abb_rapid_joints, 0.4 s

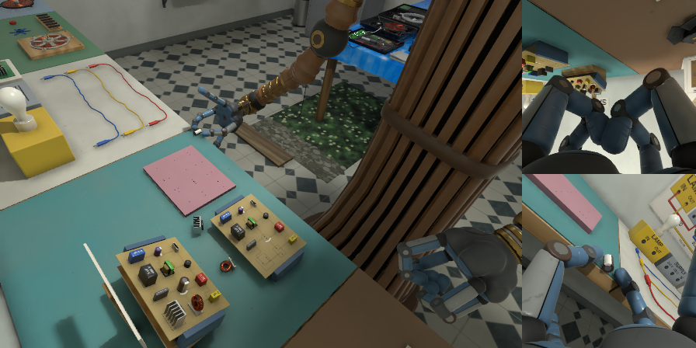R joints 39 7 43 39 81 -91 -45, 445 -494 12, 97 26 0, 26 -97 0, 31, tips 0 -25 179, 145 0 159, 0 25 179, -146 0 157. L joints -32 -48 23 122 29 -27 -60, 397 273 138, 73 -26 -63, -18 82 -54, 0, tips 0 7 97, 5 -5 108, 0 -13 126, -9 4 119. Torso joints 613. Base. Camera 756 315 652, -42 -58 -70, -84 53 6
T_ROB_R: MoveAbsJ [39.5,6.9,42.9,39.0,80.7,-91.0,-45.4], vmax, fine, tool0;
T_ROB_R: g_MoveTo 30.9;
T_ROB_R: Set_thumb [0.0,-25.2,178.7];
T_ROB_R: Set_index [145.0,-0.2,158.5];
T_ROB_R: Set_middle [-0.5,25.3,179.2];
T_ROB_R: Set_ring [-145.8,0.2,157.3];
T_ROB_L: MoveAbsJ [-32.1,-48.4,22.6,122.0,29.0,-27.4,-60.3], vmax, fine, tool0;
T_ROB_L: g_MoveTo 0.0;
T_ROB_L: Set_thumb [0.0,6.7,97.4];
T_ROB_L: Set_index [5.4,-4.7,107.5];
T_ROB_L: Set_middle [0.0,-12.5,125.8];
T_ROB_L: Set_ring [-9.2,3.8,119.2];
Set_torso [613.2];
Set_base [0.0,0.0,0.0];

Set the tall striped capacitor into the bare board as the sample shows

T_ROB_R: MoveAbsJ [39.5,6.8,42.9,39.2,80.6,-91.0,-45.2], vmax, fine, tool0;
T_ROB_R: g_MoveTo 23.2;
T_ROB_R: Set_thumb [0.0,-20.2,178.7];
T_ROB_R: Set_index [146.0,-0.2,157.9];
T_ROB_R: Set_middle [-0.5,19.3,179.2];
T_ROB_R: Set_ring [-145.2,0.2,157.9];
T_ROB_L: g_MoveTo 0.7;
T_ROB_L: Set_thumb [0.0,11.7,163.4];
T_ROB_L: Set_index [8.4,0.3,26.4];
T_ROB_L: Set_middle [1.0,-10.5,26.8];
T_ROB_L: Set_ring [-14.2,-2.2,23.1];
Set_base [0.0,0.1,0.0];
